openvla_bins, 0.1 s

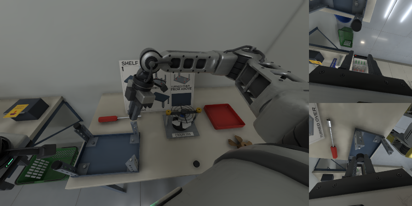R -84 44 399, -35 80 48, 56 59 -58, 23. L -367 187 271, -42 65 63, 7 71 -70, 42. Base. Head -26 46. Camera 499, 0 -70 -72

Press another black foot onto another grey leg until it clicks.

128 128 128 128 128 128 0 128 128 128 128 128 128 97 128 128 128 128 128
